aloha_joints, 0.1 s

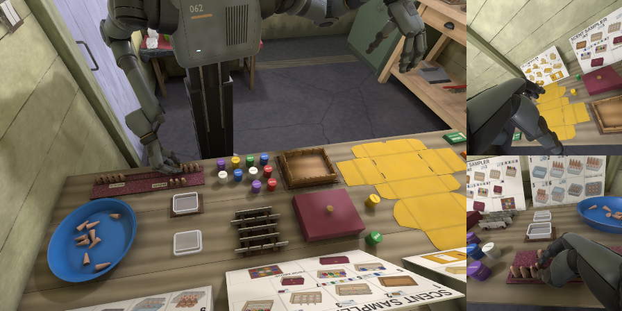R joints -59 29 -13 130 29 -22 41, 258 -238 859, 18 63 -75, 89 -43 -16, 0, tips 16 35 124, 25 59 125, 6 44 71, -13 40 62. L joints -25 60 57 126 -106 92 -167, 371 420 1226, 1 0 -100, -98 -17 -1, 96, tips 17 13 122, 29 -106 123, 6 -107 125, -18 -107 121. Torso joints 786. Base. Camera 796 -207 1551, -59 21 -78, 35 94 -1
[-0.440, 1.047, 0.992, 2.203, -1.855, 1.605, -2.912, 1.00, 0.017, 0.013, 0.122, 0.029, -0.106, 0.123, 0.006, -0.107, 0.125, -0.018, -0.107, 0.121, -1.032, 0.500, -0.220, 2.275, 0.514, -0.377, 0.715, 0.00, 0.016, 0.035, 0.124, 0.025, 0.059, 0.125, 0.006, 0.044, 0.071, -0.013, 0.040, 0.062, 0.786, 0.000, 0.000, 0.000]

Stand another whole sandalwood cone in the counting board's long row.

[-0.440, 1.048, 0.991, 2.203, -1.855, 1.605, -2.912, 1.00, 0.017, 0.013, 0.122, 0.029, -0.106, 0.123, 0.006, -0.107, 0.125, -0.018, -0.107, 0.121, -1.021, 0.505, -0.222, 2.262, 0.522, -0.394, 0.724, 0.00, 0.018, 0.041, 0.122, 0.025, 0.054, 0.123, 0.006, 0.044, 0.071, -0.013, 0.040, 0.063, 0.786, 0.000, 0.000, 0.000]
